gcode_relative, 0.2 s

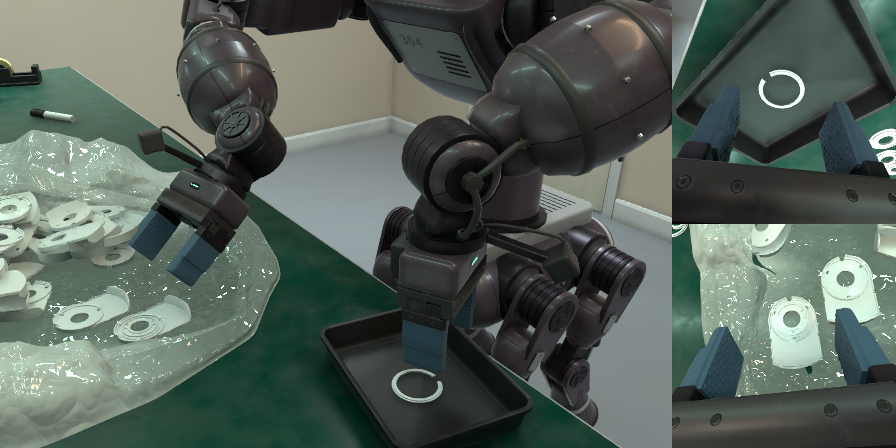R 839 199 833, 77 14 -62, 18 -98 -1, 78. L 671 487 826, -1 0 -100, 89 45 0, 68. Camera 1034 853 1188, -50 -75 -43, -83 56 -1

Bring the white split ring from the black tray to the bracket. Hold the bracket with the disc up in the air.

T1 G91 G1 X0.2 Y0.0 Z-6.9
T2 G91 G1 X1.1 Y-0.6 Z-5.7
